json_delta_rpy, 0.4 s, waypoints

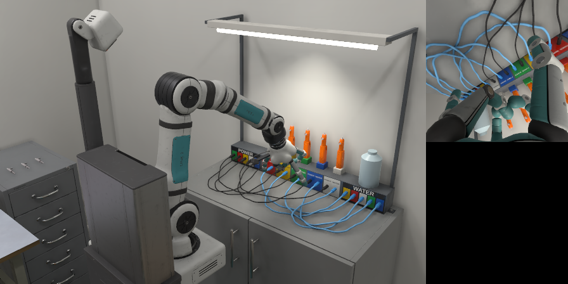R 585 -16 146, 47 3 -88, 88 6 47, 39, tips 0 28 100, 86 -28 146, 16 22 108, -16 22 108, -86 -28 147. Base. Camera -586 -856 875, 63 67 -39, 72 -70 -3

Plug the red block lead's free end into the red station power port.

{"done": true}
